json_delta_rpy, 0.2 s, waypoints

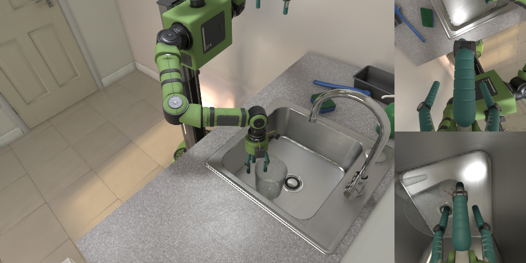R 539 -283 862, 12 -15 -98, -96 -26 -8, 60. L 413 -8 1347, 0 0 -100, 0 -100 0, 102. Camera 866 -848 1757, -52 46 -72, 74 66 -11

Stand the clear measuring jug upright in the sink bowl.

{"right": {"position": {"x": -5.9, "y": 6.0, "z": 46.5}, "grip": 0.77}, "left": {"position": {"x": -0.2, "y": 0.1, "z": 0.1}}}
